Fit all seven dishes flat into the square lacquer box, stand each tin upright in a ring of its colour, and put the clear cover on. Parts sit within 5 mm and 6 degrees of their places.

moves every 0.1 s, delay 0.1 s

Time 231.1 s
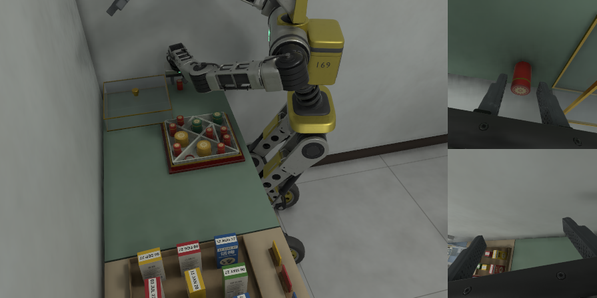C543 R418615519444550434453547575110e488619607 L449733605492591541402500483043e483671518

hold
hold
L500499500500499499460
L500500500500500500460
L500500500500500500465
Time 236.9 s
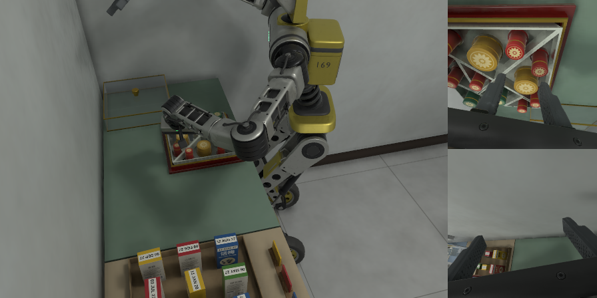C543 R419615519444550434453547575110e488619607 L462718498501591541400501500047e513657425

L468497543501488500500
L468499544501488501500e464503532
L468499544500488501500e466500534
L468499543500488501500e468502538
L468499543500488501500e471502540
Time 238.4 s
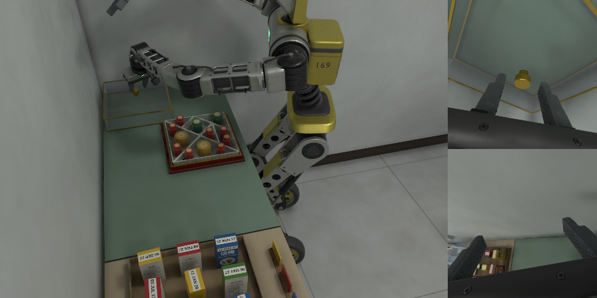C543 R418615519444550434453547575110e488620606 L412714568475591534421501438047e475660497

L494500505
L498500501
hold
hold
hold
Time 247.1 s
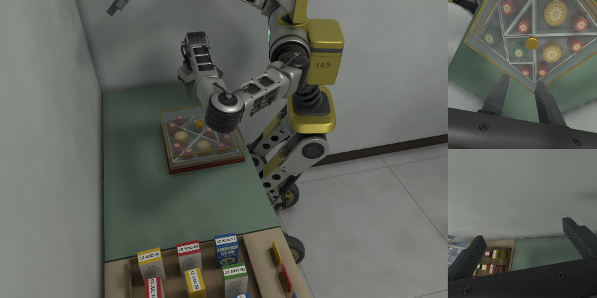C543 R418615519444550434453547575110e488620607 L474685517492596525425511434038e499643435

done
